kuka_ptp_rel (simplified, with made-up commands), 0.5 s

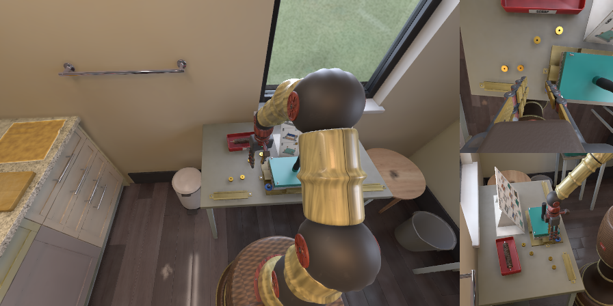R joints 12 8 36 97 -1 39 -7, 529 -103 173, -1 -1 -100, -7 -100 1, 42. Torso joints 267. Base. Camera 49 170 951, 58 -16 -80, -27 -96 0

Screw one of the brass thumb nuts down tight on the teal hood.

PTP_REL {A1 -10.86, A2 6.28, A3 3.02, A4 -2.96, A5 -0.47, A6 -6.73, A7 8.11}
